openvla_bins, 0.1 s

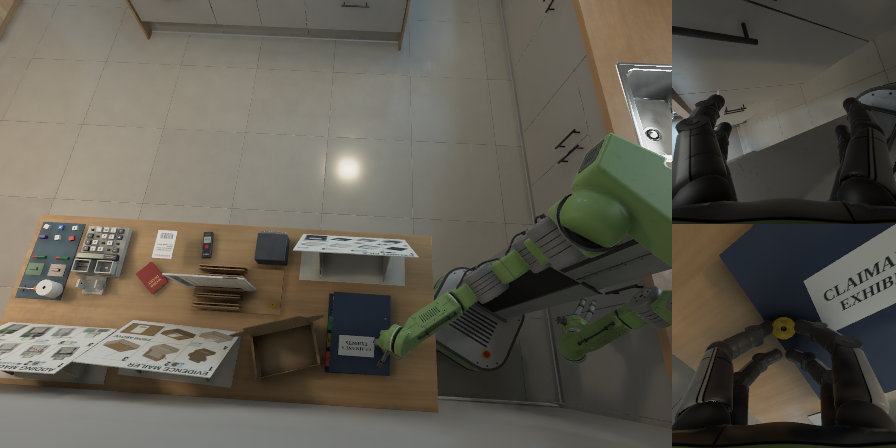R 190 439 1308, 0 37 93, -84 -50 20, 21, tips 18 -18 147, 18 18 147, -18 9 144, -18 -10 144. L 979 357 1472, 54 -36 76, -33 74 59, 126, tips 19 74 147, 18 -74 146, -18 -74 147, -18 74 147. Base. Camera 2199, 0 -36 -93

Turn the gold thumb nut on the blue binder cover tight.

129 131 127 128 145 171 11 128 128 128 128 128 128 128 128 128 128 128 128 128 128 128 128 128 128 255 128 128 128 128 128 128 128 128 128 128 128 128 128 128 128
